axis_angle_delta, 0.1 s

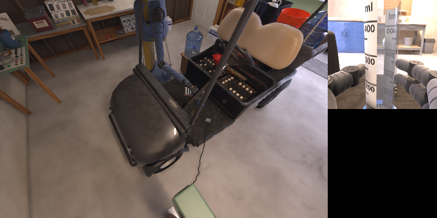R 756 -922 525, 66 -75 0, -75 -66 -4, 50, tips 0 -39 176, 15 33 178, -15 34 178. Base. Camera 474 -2091 1822, -10 58 -81, 99 17 0

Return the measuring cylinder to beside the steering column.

position: 0.3 0.0 -2.4; gripper: 3.5; thumb: 0.0 2.7 -0.8; index: 0.0 -2.3 -0.7; middle: 0.0 -2.5 -0.8
